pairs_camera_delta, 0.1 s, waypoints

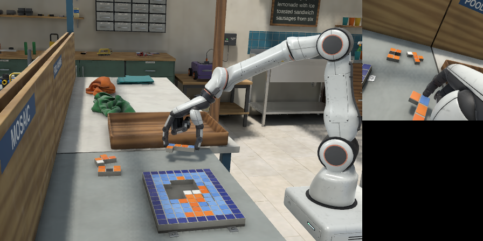R 2 88 1474, -9 100 2, -98 -9 15, 66, tips 21 8 177, 21 126 178, 9 64 89, -14 60 80, -31 59 72. Base. Camera 549, 4 -96 -27

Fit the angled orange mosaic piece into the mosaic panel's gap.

position x=-2 y=-4 z=-27 rotation rx=+0.2 ry=-9.0 rz=-3.0 grip=-16 thumb thumb_x=+2 thumb_y=+33 thumb_z=-2 index index_x=+2 index_y=-32 index_z=-2 middle middle_x=+0 middle_y=+0 middle_z=+0 ring ring_x=+0 ring_y=+0 ring_z=-1 little little_x=+1 little_y=+0 little_z=+0 | base forward=-1 left=+1 turn_left=+0.0
